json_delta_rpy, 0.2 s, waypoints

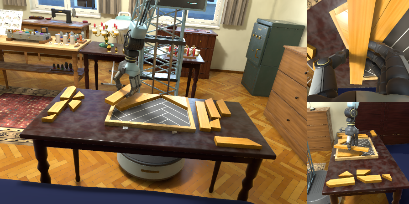R 468 -188 97, -5 -14 -99, 37 92 -15, 46, tips 0 -35 176, 30 34 178, 0 34 178, -30 34 178. Camera 1653 -26 612, -90 0 -43, -4 100 8

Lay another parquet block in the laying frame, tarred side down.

{"arm": {"position": {"x": 6.8, "y": 59.2, "z": -4.0}, "rotation": {"roll": -3.5, "pitch": 1.6, "yaw": -10.6}, "grip": 0.21, "thumb": {"thumb_x": 0.0, "thumb_y": 14.4, "thumb_z": -3.5}, "index": {"index_x": 0.0, "index_y": -7.7, "index_z": -1.8}, "middle": {"middle_x": 0.0, "middle_y": -7.8, "middle_z": -1.8}, "ring": {"ring_x": 0.0, "ring_y": -6.7, "ring_z": -1.2}}}
